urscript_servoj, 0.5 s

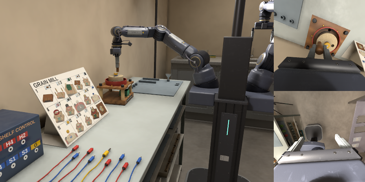R joints -7 9 16 84 -21 95 23, 403 -189 399, 0 0 -100, 0 -100 0, 110. L joints 71 41 -80 58 56 92 160, -67 726 234, 0 0 -100, -94 -34 0, 24. Torso joints 590. Base. Camera -1453 73 474, 90 33 -27, 35 -94 0
servoj([-0.1275, 0.1635, 0.2709, 1.4654, -0.3654, 1.6549, 0.3932]) # right
rq_move(0) # right
servoj([1.2397, 0.7185, -1.3893, 1.0188, 0.9762, 1.6057, 2.7906]) # left
rq_move(199) # left
set_torso([0.590])
set_base([0.000, 0.000, 0.0000])

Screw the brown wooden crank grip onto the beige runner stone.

servoj([1.2327, 0.7316, -1.3812, 1.0438, 0.9810, 1.5777, 2.7824]) # left
rq_move(224) # left
set_base([0.000, 0.000, -0.0001])
